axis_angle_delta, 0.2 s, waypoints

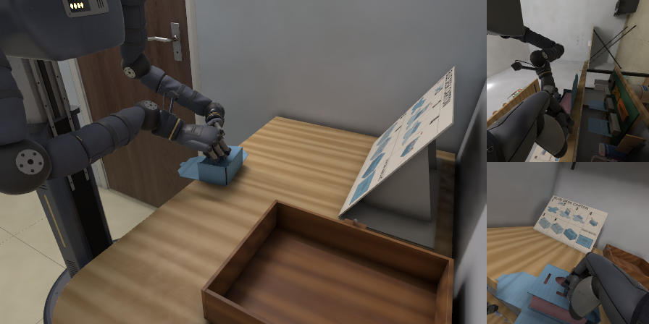R 387 88 51, 33 36 -87, 94 -1 35, 0, tips 21 44 80, 17 47 124, 7 44 74, -10 40 66, -22 39 60. L 327 201 -6, 72 -52 -46, 25 82 -52, 0, tips 21 -44 80, 17 -47 124, 6 -43 74, -10 -40 66, -22 -39 60. Base. Camera 698 -604 478, -30 81 -51, 94 34 0

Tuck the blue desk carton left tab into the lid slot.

right position: 0.1 -0.1 -0.7; rotation: -0.74 0.67 0.09 0.2; thumb: 0.0 0.0 0.0; index: -0.1 0.4 0.1; ring: 0.0 0.0 0.0; little: 0.0 0.0 0.0
left position: 0.7 0.0 -0.3; rotation: 0.01 0.00 -1.00 3.1; thumb: 0.0 0.0 0.0; index: -0.1 -0.1 0.1; middle: 0.0 0.0 0.0; ring: 0.0 0.0 0.0
base: 0.0 0.0 0.0
